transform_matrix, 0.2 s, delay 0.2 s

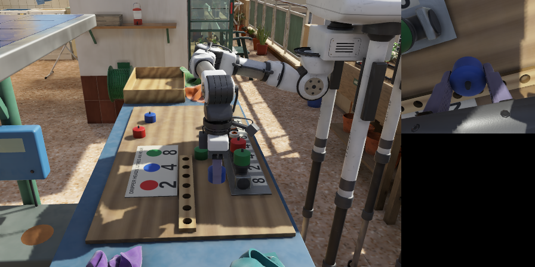R 559 384 91, 0 0 -100, -2 100 0, 45. Base. Camera 577 1125 548, 3 -91 -42, -100 -3 0
matrix: -1.000 -0.024 -0.001 0.559 -0.024 1.000 -0.001 0.384 0.001 -0.001 -1.000 0.091; gripper: 0.045
base: 0.000 0.000 0.000

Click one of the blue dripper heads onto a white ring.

matrix: -1.000 -0.024 -0.001 0.541 -0.024 1.000 0.001 0.314 0.001 0.001 -1.000 0.146; gripper: 0.035
